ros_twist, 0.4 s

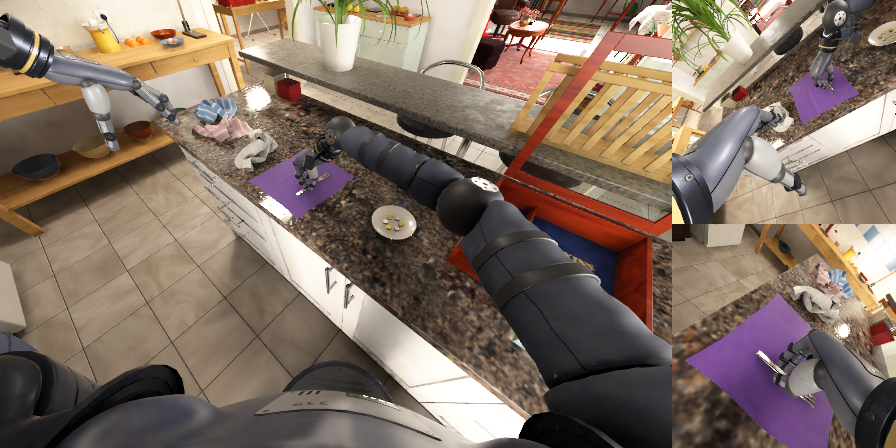R 639 144 15, 0 0 -100, 46 89 0, 5, tips 16 36 124, 21 58 126, 4 55 125, -12 52 122, -28 53 109. L 500 420 253, 0 0 -100, -85 52 0, 96, tips 15 12 123, 21 -106 124, 4 -106 125, -13 -107 122, -28 -104 102. Base. Head 6 52. Camera 125 8 485, 62 6 -78, 10 -100 0

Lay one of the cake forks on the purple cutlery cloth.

right_twist: {linear: {x: 0.000, y: 0.000, z: 0.000}, angular: {x: 0.00, y: 0.00, z: 0.00}}
right_gripper: {position: 0.028}
right_thumb: {thumb_x: -0.004, thumb_y: -0.058, thumb_z: 0.009}
right_index: {index_x: 0.001, index_y: 0.040, index_z: 0.005}
right_middle: {middle_x: 0.000, middle_y: 0.040, middle_z: 0.002}
right_ring: {ring_x: 0.000, ring_y: 0.036, ring_z: 0.000}
right_little: {little_x: 0.002, little_y: 0.035, little_z: 0.000}
left_twist: {linear: {x: 0.000, y: 0.000, z: 0.000}, angular: {x: 0.00, y: 0.00, z: 0.00}}
left_gripper: {position: 0.096}
left_thumb: {thumb_x: 0.000, thumb_y: 0.000, thumb_z: 0.000}
left_index: {index_x: 0.000, index_y: 0.000, index_z: 0.000}
left_middle: {middle_x: 0.000, middle_y: 0.000, middle_z: 0.000}
left_ring: {ring_x: 0.000, ring_y: 0.000, ring_z: 0.000}
left_little: {little_x: 0.000, little_y: 0.000, little_z: 0.000}
cmd_vel: {linear: {x: 0.000, y: 0.000}, angular: {z: 0.000}}
head: {pan: 0.00, tilt: 0.00}
